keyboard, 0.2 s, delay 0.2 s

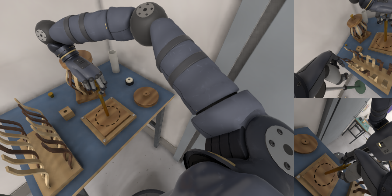R -197 351 376, -1 100 0, 88 1 -47, 25, tips 15 27 124, 24 66 125, 6 67 125, -10 40 66, -22 39 59. L -437 259 137, 0 100 0, 33 0 -95, 11, tips 15 -29 124, 15 -65 125, 6 -44 74, -10 -40 66, -22 -39 60. Base. Camera 570, 0 73 68, 100 0 0

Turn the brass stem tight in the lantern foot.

R> f1 q23 x1
